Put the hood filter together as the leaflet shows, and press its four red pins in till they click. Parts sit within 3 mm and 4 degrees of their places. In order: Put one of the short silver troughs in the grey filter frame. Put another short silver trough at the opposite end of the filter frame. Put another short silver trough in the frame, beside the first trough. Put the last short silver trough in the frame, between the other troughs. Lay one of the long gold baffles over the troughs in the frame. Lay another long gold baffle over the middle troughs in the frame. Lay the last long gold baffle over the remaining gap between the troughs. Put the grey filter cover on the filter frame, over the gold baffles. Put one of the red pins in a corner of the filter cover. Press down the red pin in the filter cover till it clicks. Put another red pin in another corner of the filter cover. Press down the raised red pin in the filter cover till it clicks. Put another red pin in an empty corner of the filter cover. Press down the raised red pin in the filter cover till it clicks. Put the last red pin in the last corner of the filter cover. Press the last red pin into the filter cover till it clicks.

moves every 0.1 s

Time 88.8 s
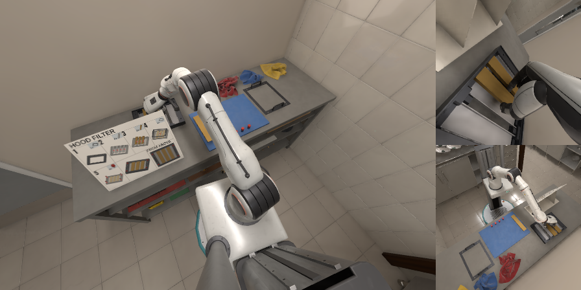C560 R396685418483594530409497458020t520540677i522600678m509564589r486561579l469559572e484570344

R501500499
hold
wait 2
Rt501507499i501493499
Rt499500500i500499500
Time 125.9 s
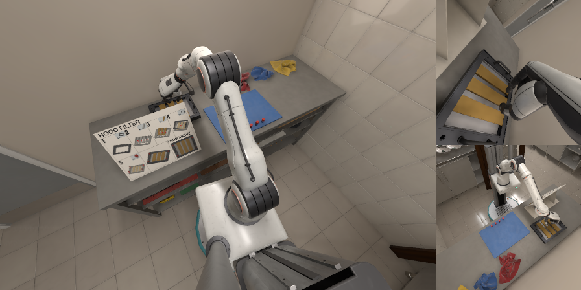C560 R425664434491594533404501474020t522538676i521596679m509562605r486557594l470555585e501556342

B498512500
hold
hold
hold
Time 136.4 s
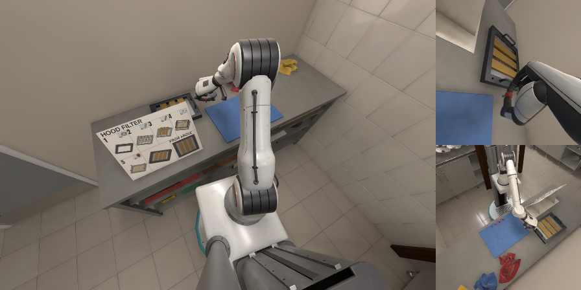C560 R474670440502594534400501503003t525549654i526583656m509564589r485561580l469560572e519547338

R449499512501496501500
R448499512501496501500
R448499511502497501500
R447499509502497502500
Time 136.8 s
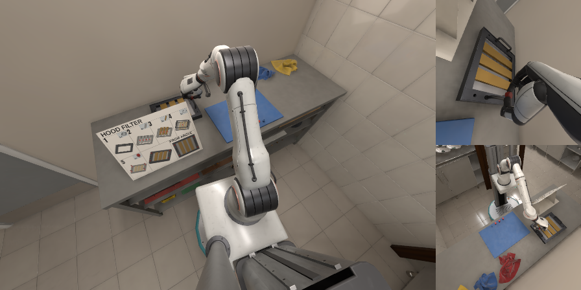C560 R451670445500594535400501498003t525549654i526583656m509564589r485561580l469560572e510553342

R447499507501496502500
R447500505501496501500
R446500501501497501500
R446499498501497501500
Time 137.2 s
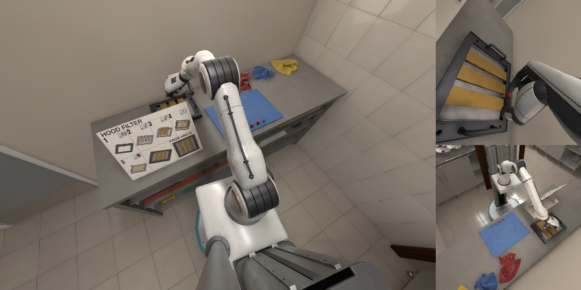C560 R427670446498594535400500493003t525549654i526583656m509564589r485561580l469560572e499562345

R447499495501497501500
R447499493501497501500
R448499492501497501500
R448499491501497501500
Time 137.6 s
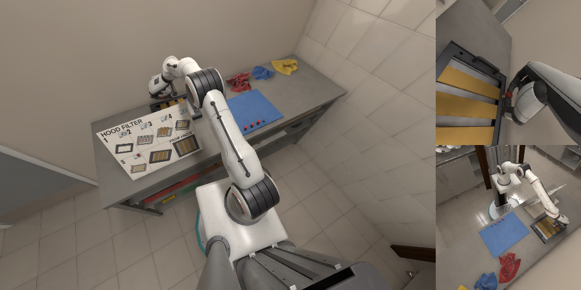C560 R403670443496594535401501488003t525549654i526583656m509564589r485561580l469560572e488570346

R448500491501498501500
R451500492501498501500
R471500495
R492499499
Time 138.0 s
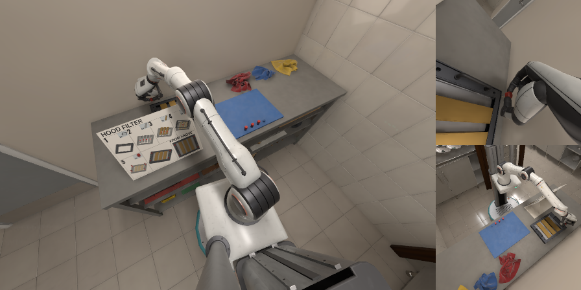C560 R386670440496594535401501486003t524549654i526583656m509564589r485561580l469560572e480580346

hold
hold
hold
hold
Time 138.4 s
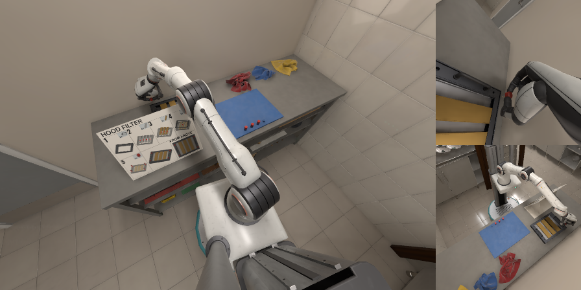C560 R386670440495593535401500486003t524549654i526583656m509564589r485561580l469560572e479580346

R503499499
hold
R502498500
hold
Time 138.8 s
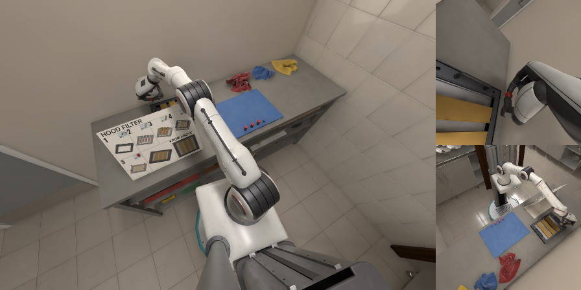C560 R386670441495593535401500486003t524549654i526583656m509564589r485561580l469560572e480580346

hold
R502499499
R496507498
R486520497
R485526496500499500500
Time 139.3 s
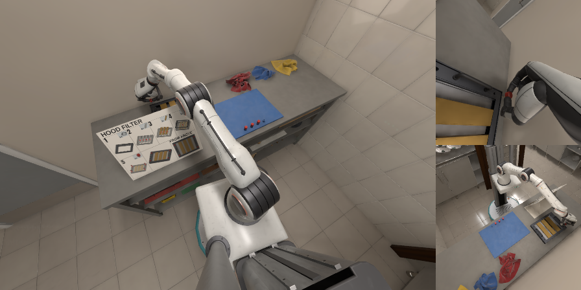C560 R383674440495594535401500486003t524549654i526583656m509564589r485561580l469560572e477584346

R493519498
R499508500501500501500
R501503500
R501502499
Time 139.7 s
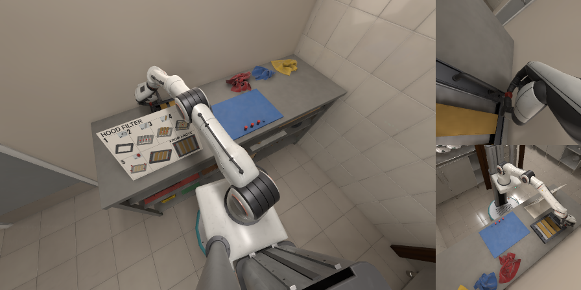C560 R381680440495593535401500486003t524549654i526583656m509564589r485561580l469560572e476589347

R501501499
hold
hold
hold
R502501498499500503500
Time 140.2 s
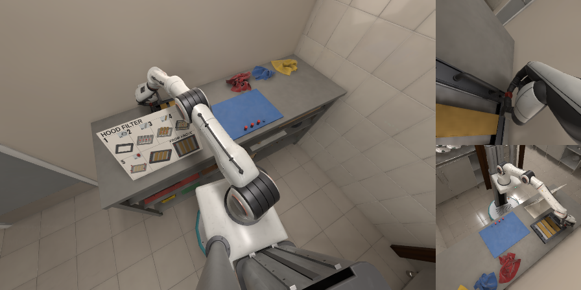C560 R381681440494593535401500485003t524549654i526583656m509564589r485561580l469560572e476589347

R503504497499500505500
R503505498499500503500
R502503499
R501503499
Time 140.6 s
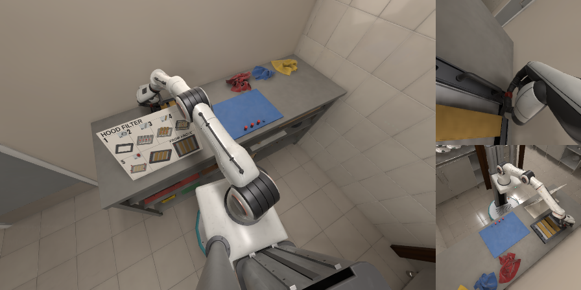C560 R381683439491594534401495486003t524549654i526583656m509564589r485561580l469560572e477589347

R501503499
R501504499
R502504499
R502505499
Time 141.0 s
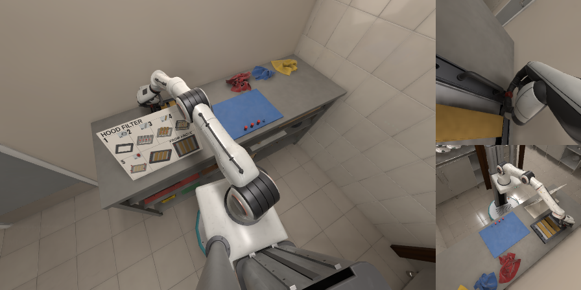C560 R381684439491593534401495485003t524549653i526583656m509564589r485561580l469560572e477590348

R502506499
hold
hold
hold
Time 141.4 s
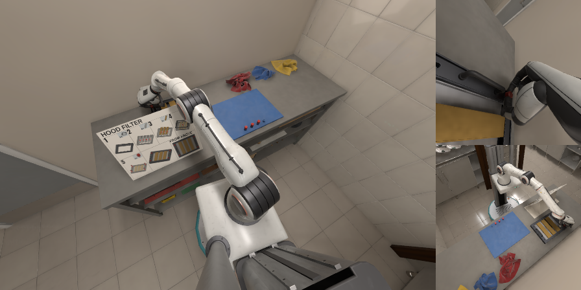C560 R381685439491594534401495485003t524549653i526583656m509564589r485561580l469560572e477590348

R501501499
Rt503511496i502490496
R501500499t501504499i501496499
R502499499t500499500i500501500
hold
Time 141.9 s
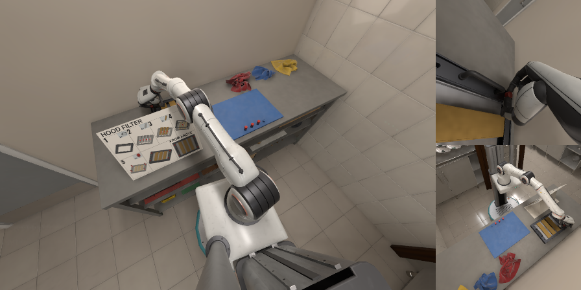C560 R381685439491594534401495485005t524548654i526584656m509564589r485561580l469560572e477590348

Rt500499500i500502500
Rt500498500i500502500
R501498499t500495500i499506500m500499502r500499502l500499502
R501492499t500494500i499507500m500499508r500500505l500500504
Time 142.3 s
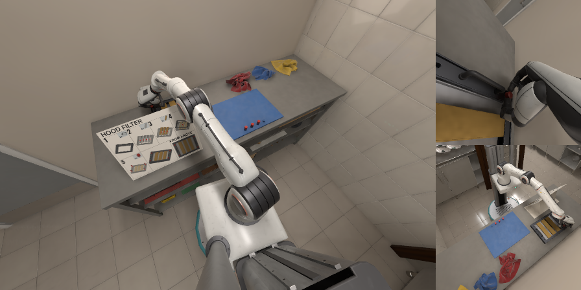C560 R381685439491594534401495485011t524544654i525589656m509563591r485560581l468559574e477590348

R501485499t500498501m500497511r500498505l500498505
R503480499501500499500t500500501i499501501m500498510r501496506l501497508
R507481500502500498500i500499501m500500507r501497506
R513487501504500498500m500501504r500498505l502498504
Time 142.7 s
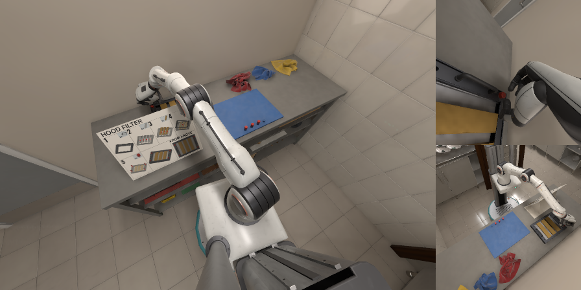C560 R383678439492593536401497485013t524542655i524591657m509561603r486557589l469556582e478585346

R519498501504500497500m500501503l501500502
R514506501r500500503l501500502
R505511500
R501515499r500501502
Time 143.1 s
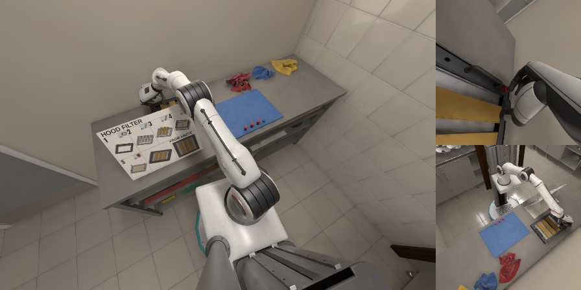C560 R387681440494592539401500485012t524542655i525589655m509562605r486556593l470556584e479581346

R501516499
R501519498i499503502
R502523498
R503523497i498505505
